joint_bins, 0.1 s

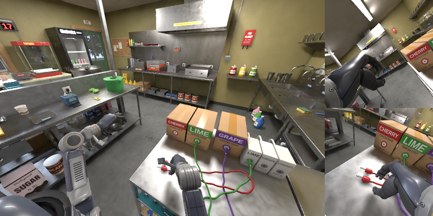R joints -70 26 38 98 -20 -74 32, 466 103 68, 4 34 -94, 100 1 5, 30, tips 15 24 124, 23 69 126, 6 69 125, -10 40 66, -21 39 60. L joints 57 28 -8 108 64 -72 -37, 505 409 258, 70 -11 -70, -70 10 -71, 29, tips 15 -25 125, 24 -69 126, 7 -69 125, -10 -40 66, -22 -39 59. Torso joints 641. Base. Camera 118 32 638, 82 29 -49, 33 -94 0

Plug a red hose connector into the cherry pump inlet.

128 127 128 128 128 129 128 79 128 128 128 128 128 128 128 128 128 128 128 128 128 128 128 128 128 128 128 128 128 128 78 128 128 128 128 128 128 128 128 128 128 128 128 128 128 128 128 128 128 128
